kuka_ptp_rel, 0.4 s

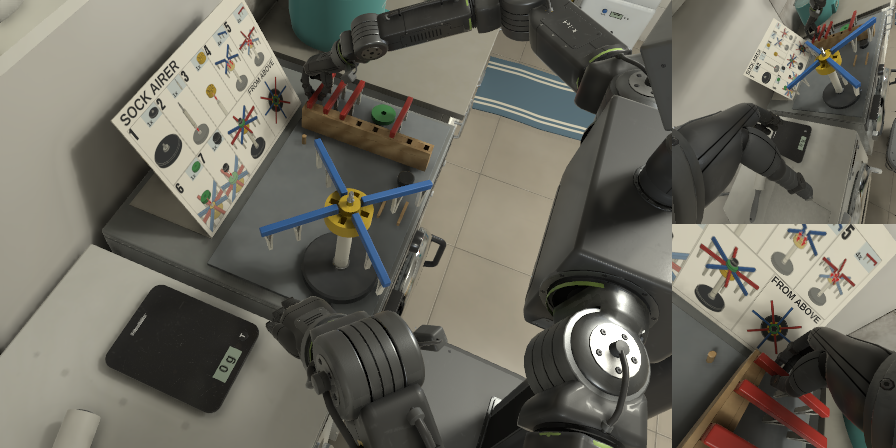R joints 82 52 -104 78 68 -35 38, 635 -319 81, 1 5 -100, 100 4 1, 7, tips 13 28 104, 20 48 106, 5 48 105, -8 34 53, -18 33 48. L joints 100 97 -68 134 108 -81 7, 337 305 344, -6 5 -100, -82 57 8, 81, tips 13 10 103, 18 -89 104, 3 -90 105, -11 -90 102, -24 -88 86. Torso joints 785. Base. Camera 264 512 939, 18 -52 -83, -91 -42 7

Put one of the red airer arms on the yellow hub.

R: PTP_REL {A1 7.51, A2 2.55, A3 -0.26, A4 4.68, A5 6.40, A6 -6.02, A7 -5.56}
R: GRIP(0.0)
R: SET_ring({ring_x 0.1, ring_y 0.3, ring_z -2.3})
R: SET_little({little_x 0.4, little_y 0.1, little_z -2.8})
